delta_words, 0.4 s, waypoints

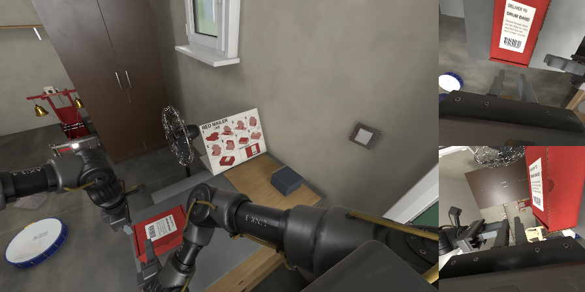R -238 634 265, -45 5 89, 2 100 -5, 12. L -316 600 315, 0 100 1, 47 0 -88, 30. Base. Camera 1643, 0 62 79, 100 0 0

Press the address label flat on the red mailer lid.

R left 1 tipaway 0 L left 28 up 20 near 20 tipaway 0 B500500500
